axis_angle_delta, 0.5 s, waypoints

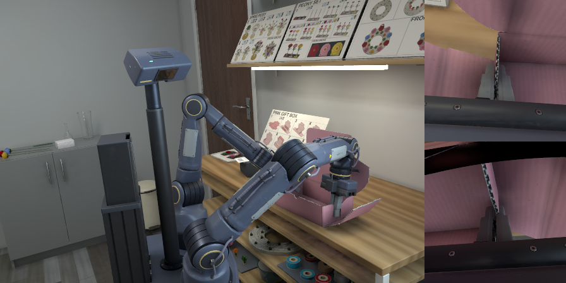R 517 -93 37, -18 -5 -98, 29 -96 0, 3. L 492 153 35, 68 21 -71, 29 -96 0, 3. Base. Camera -62 -1096 579, 18 96 -24, 98 -20 -8

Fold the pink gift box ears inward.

right position: -0.1 0.0 0.0; rotation: 0.15 -0.69 -0.71 0.8; gripper: 2.1
left position: 0.3 0.0 -0.8; rotation: -0.13 -0.11 -0.98 0.6; gripper: 0.4
base: 0.0 0.0 0.0
